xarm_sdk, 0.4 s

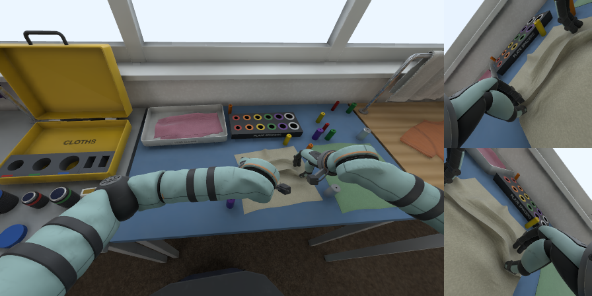R 449 -323 19, -2 0 -100, 100 0 -2, 27, tips 13 20 105, 18 60 105, 3 60 105. L 445 -135 12, 0 0 -100, -100 7 0, 0, tips 13 -35 103, 18 -47 104, 4 -47 104. Base. Head -8 38. Camera 208 -14 492, 60 -11 -79, -14 -99 3
right.set_servo_cartesian([448.8, -323.3, 19.0, -179.1, 0.0, 90.1])
right.set_gripper_position(290)
right.move_thumb(12.8, 19.5, 104.8)
right.move_index(17.9, 59.6, 105.0)
right.move_middle(3.4, 59.6, 105.4)
left.set_servo_cartesian([444.8, -135.0, 12.3, -179.8, -0.1, -94.3])
left.set_gripper_position(0)
left.move_thumb(12.9, -35.1, 102.8)
left.move_index(18.0, -47.3, 104.3)
left.move_middle(3.6, -46.9, 104.1)
base.move(0.0, 0.0, 0.0)
head.move(-8.1, 38.0)

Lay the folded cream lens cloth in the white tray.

right.set_servo_cartesian([451.7, -315.5, 32.6, -179.9, 0.0, 91.2])
right.set_gripper_position(331)
right.move_thumb(12.9, 17.0, 104.8)
right.move_index(17.9, 60.6, 105.1)
right.move_middle(3.4, 61.4, 105.4)
left.set_servo_cartesian([444.7, -135.0, 12.2, -179.8, -0.1, -94.3])
left.move_thumb(13.0, -38.6, 101.6)
left.move_index(17.7, -44.3, 102.9)
left.move_middle(3.6, -47.7, 103.8)
base.move(0.0, 0.1, 0.0)
head.move(-8.2, 38.0)
